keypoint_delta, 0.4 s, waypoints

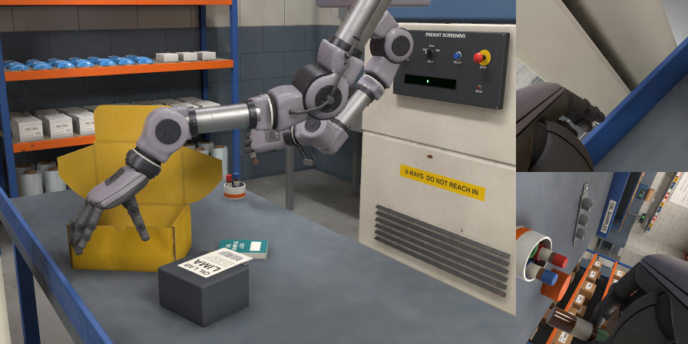R -23 369 1664, -43 30 85, -90 -3 -44, 3, tips 16 33 124, 21 58 125, 5 44 63, -12 43 56, -28 40 51. L -265 392 1018, 0 100 0, 94 0 34, 96, tips 15 12 123, 26 -105 124, 5 -106 125, -16 -106 122, -40 -102 103. Base. Camera 505, 0 26 97, 100 1 0

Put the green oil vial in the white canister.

R513576478425429467440422462t503514495i499487495m500500500r500500500l500500500 L500500500 B500500500
